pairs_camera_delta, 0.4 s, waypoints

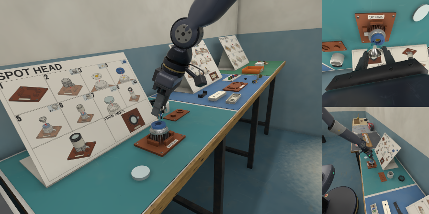R -6 3 565, -31 82 47, -36 36 -86, 43. Base. Camera 308, -8 -93 -35

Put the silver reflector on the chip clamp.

position x=-5 y=+7 z=-11 rotation rx=-0.2 ry=-0.3 rz=-0.1 grip=-10 | base forward=+0 left=+0 turn_left=+0.0
